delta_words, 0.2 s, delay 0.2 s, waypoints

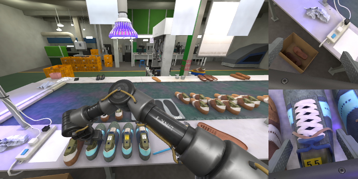R -246 540 381, -2 92 40, 100 0 5, 84. L -620 306 46, -42 62 66, 82 -6 57, 110. Base. Head -24 26. Camera 579, 0 44 90, 100 0 0

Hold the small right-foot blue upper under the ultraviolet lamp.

R down 3 tipaway 0 close 40 L down 1 away 1 B500500501 E502499
